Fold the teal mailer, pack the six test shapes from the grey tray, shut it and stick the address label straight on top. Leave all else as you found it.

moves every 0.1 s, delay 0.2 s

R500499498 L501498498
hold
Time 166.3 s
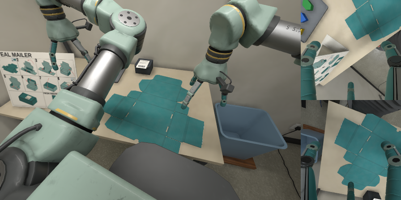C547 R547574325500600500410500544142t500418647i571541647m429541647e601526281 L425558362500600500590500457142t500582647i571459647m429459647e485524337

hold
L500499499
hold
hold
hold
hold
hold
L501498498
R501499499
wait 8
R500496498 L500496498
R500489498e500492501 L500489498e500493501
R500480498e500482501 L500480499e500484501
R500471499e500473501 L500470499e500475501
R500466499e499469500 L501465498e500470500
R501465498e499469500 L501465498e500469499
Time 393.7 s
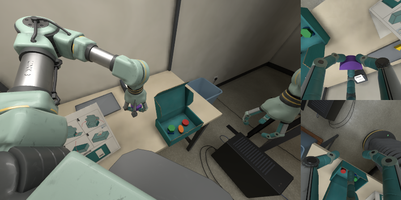C547 R611602309500600500417500444060t500462647i533519647m467519647e634535242 L488609336492598520414503450028t500521646i519489646m480489646e433527342

L560516464t500490495i488506494m515509492
L558521465t500488495i486507494m517509492e580515501
L549534471500501500500t500492497i491504496m512507495e570531500
L542545480t500491496i489505495m513508494e555543501
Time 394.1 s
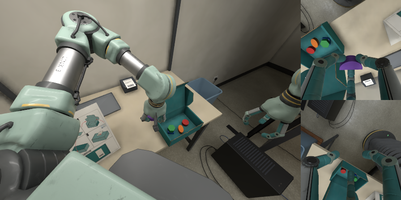C547 R611602309500600500417500444060t500462647i533519647m467519647e634535242 L508614325492598520413503450028t500521646i519489645m480489646e461527344

L540546498500502499500t500490496i487506494m515509493e540546500
L544538515t500488495i486507493m517510492
L550524528500502499500
L555512535
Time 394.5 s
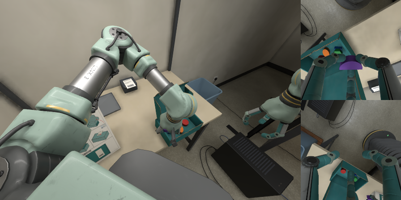C547 R611602309500600500417500444060t500462647i533519647m467519647e633536242 L523627319492598520413503452028t500522646i519489646m480489646e477540343

L558504538
L558501540500501499500
L554502544
L548505548
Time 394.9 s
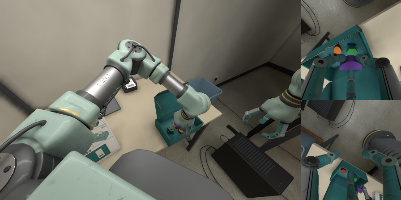C547 R611602309500600500417500444060t500462647i533519647m467519647e634535242 L542632330492598520412502453028t500521646i519489646m480489646e487546340

L536518547500501499500
L524532542
L512546529
L504553515
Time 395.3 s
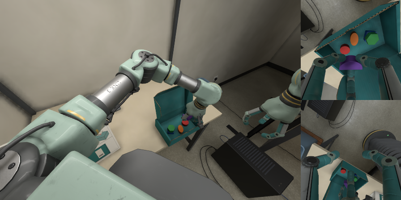C547 R611602309500600500417500444060t500462647i533519647m467519647e633535242 L557636345492598519412502453028t500521646i519489646m481489646e496555336

L499549505
L498539500
L498526500
L498516499t500492497i491504496m512507495
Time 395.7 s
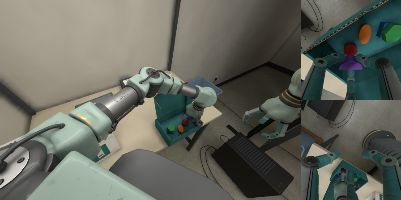C547 R611602309500600500417500444060t500462647i533519647m467519647e633535242 L560652351493598519412502453028t500521646i519489646m481489646e499568332

L498508499
hold
Lt499491496i489505495m514508493
Lt499490495i488506494m516509492
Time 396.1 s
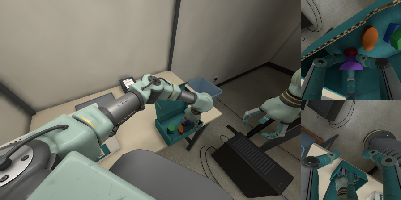C547 R611602309500600500417500444060t500462647i533519647m467519647e634535242 L560657351493598519411503454028t500521646i519489645m480489647e499571332

Lt499488495i486507494m518510491
hold
L498499499m517509491
Lt499489495
hold
L499499500
L498498499
hold
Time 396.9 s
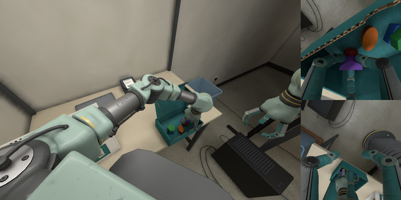C547 R611602309500600500417500444060t500462647i533519647m467519647e633535242 L560657351493598519411503454028t500521645i519489645m480489646e499571332

hold
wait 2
Lt500494498i493503497m509505496
Lt500501500i499500500m501500500
Lt500502500i501499500m499499500
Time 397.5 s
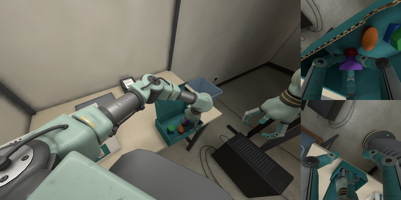C547 R611602309500600500417500444060t500462647i533519647m467519647e633535242 L560657351493598519411503454028t500521645i519489645m481489646e499571332

Lt500503500i502499500m498499500
Lt500503500i503498500m497499500
hold
L499499499t500502500m498499500
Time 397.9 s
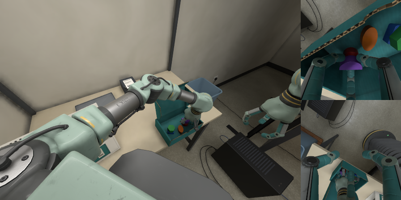C547 R611602309500600500417500444060t500462647i533519647m467519647e633535242 L560657351493598519411503454033t500524646i521488646m478487647e499571332

Lt500502500i502499500
L499488499t500502501i502499501m499499500
L499469499t500502501
L499448498
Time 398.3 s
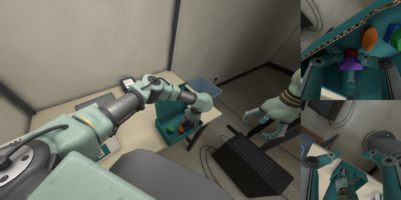C547 R611602309500600500417500444060t500462647i533519647m467519647e633535242 L560657351493598519411503454039t500527646i523486646m476486647e499571332

L498435496i501500500
L492438485500503501500
L482451468499508502500
L469469455499512503500
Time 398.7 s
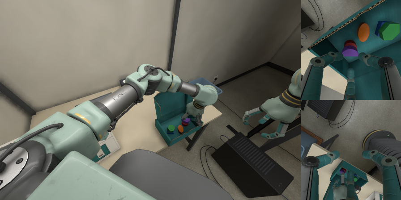C547 R611602309500600500417500444060t500462647i533519647m467519647e633535242 L559639350494598520411503454041t500528647i525486647m475486647e496558335

L457482450499514504500
L447490451499515504500
L441495454498515504500
L438497457498515504500t500508500i507496500m493496500
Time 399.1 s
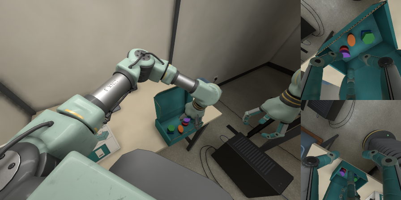C547 R611602309500600500417500444060t500462647i533519647m467519647e633535242 L548631335493598520405500468041t500528647i525486646m475486647e488549340

L437497459498515504500t500517500i514492500m486492500
L435498463498515504500t500517500i515492500m485491500
L433498468498515504500i510494500
L431499476498515504500
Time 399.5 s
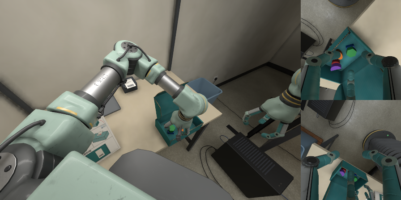C547 R611602309500600500417500444060t500462647i533519647m467519647e634535242 L528630322493598520401496484068t500543647i536479647m464479647e477544343

L429498485498515504500
L431498501498515504500
L435499520498516504500e422506503
L441499537498516504500e412507498
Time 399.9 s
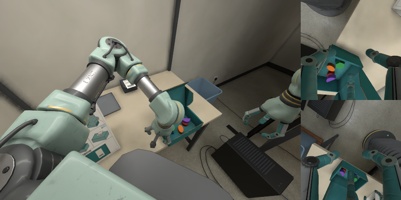C547 R611602309500600500417500444060t500462647i533519647m467519647e634536242 L506630317493598520400492502078t500547647i541477647m459476647e461543347

L446500548498515504500e413510491
L450499553498515504500
L452500554499515504500
L454501556499516504500
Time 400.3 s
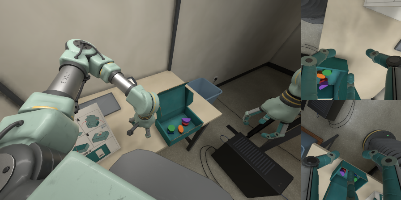C547 R611602309500600500417500444060t500462647i533519647m467519647e634536242 L489630331492598519403488519078t500547647i541476647m459476647e433546345

L456502557499516504500
L459503559499516504500
L461504561499516504500
L462505561499516503500
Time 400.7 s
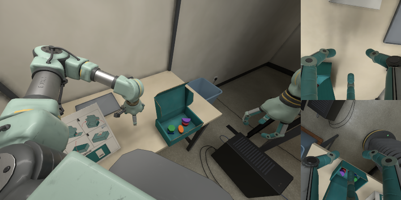C547 R611602309500600500417500444060t500462647i533519647m467519647e634536242 L474631350491598518408485536078t500547647i541476647m459476647e414548339

L461505560499516503500
L455505554499515503500
L448505546499515503500
L440504538499516504500
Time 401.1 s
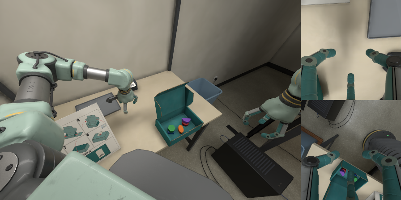C547 R611602309500600500417500444060t500462647i533519647m467519647e634536242 L462633370491598518416483552078t500547647i541476647m459476647e406551334

L436504531499516504500
L432504523499516504500
L431504515499516503500
L430505503499516503500
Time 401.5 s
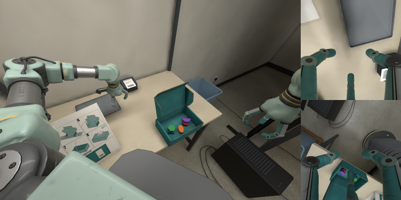C547 R611602309500600500417500444060t500462647i533519647m467519647e634536242 L442635382490598518427481566078t500547647i541476647m459476647e397553328

L430504491499516503500
L431506480499514503500
L433507474499511503500
L437510470
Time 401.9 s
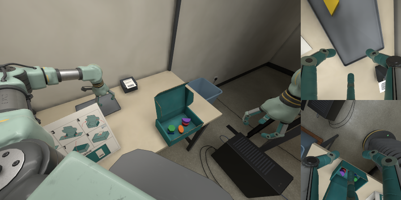C547 R612602309500600500417500444060t500462647i533519647m467519647e634536242 L419637381490598518440480578078t500547647i541476647m459476647e386554317

L442512468500503501500
L451512468
L462510472
L475506479
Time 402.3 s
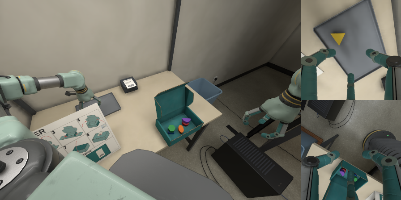C547 R612602309500600500417500444060t500462647i533519647m467519647e635536242 L400641372490598518445479581078t500547647i541476647m459476647e376554305

hold
hold
hold
hold
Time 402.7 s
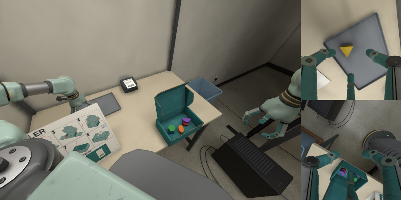C547 R612602309500600500417500444060t500462647i533519647m467519647e635536243 L393643368490598518445479581078t500547647i541476647m459476647e373554300

hold
L498514499500505501500t500496500i496502500m504502500
L495529499500509501500t500495500i496503500m504503500
L495542499499510502500t500495500i496503500m504503500
